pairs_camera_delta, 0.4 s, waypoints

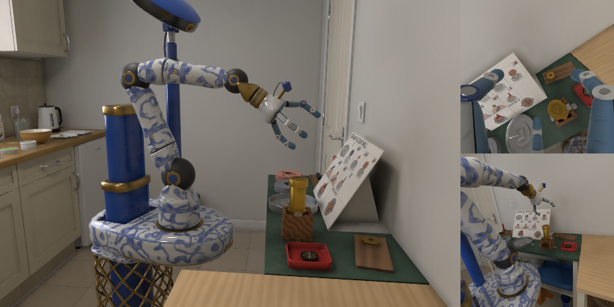R 216 -65 1041, 79 61 -8, -60 76 -24, 120, tips 0 -68 147, 59 34 146, -59 34 146. Base. Camera 468, 0 -98 -20

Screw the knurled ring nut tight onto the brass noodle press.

done
